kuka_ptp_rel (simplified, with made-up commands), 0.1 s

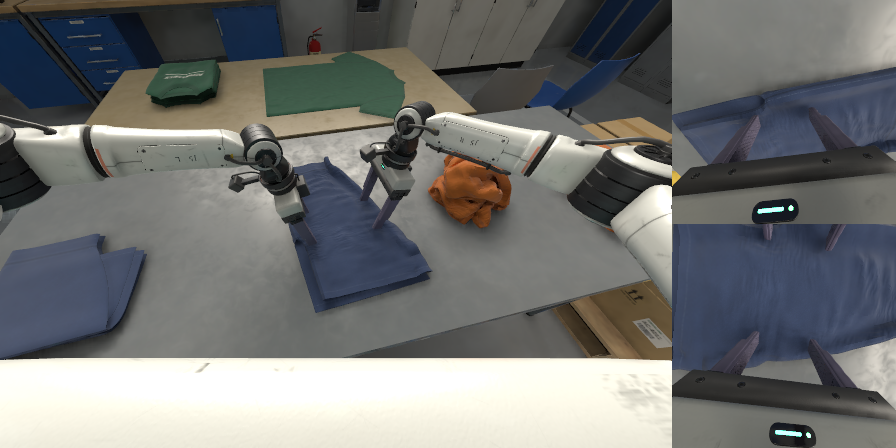R joints 77 25 -88 72 -89 77 -61, 533 -97 32, -6 20 -98, 96 27 0, 92. L joints 86 30 -104 94 -92 63 -11, 483 77 31, 6 -20 -98, 96 27 0, 91. Torso joints 363. Base. Head 0 55. Camera 142 0 521, 57 0 -82, 0 -100 0

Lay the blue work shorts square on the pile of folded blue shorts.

R: PTP_REL {A1 -0.20, A2 -0.07, A3 -0.06, A4 -0.16, A5 -0.10, A6 -0.19, A7 -0.11}
L: PTP_REL {A1 -0.18, A2 -0.07, A3 -0.07, A4 -0.11, A5 -0.14, A6 -0.15, A7 -0.01}
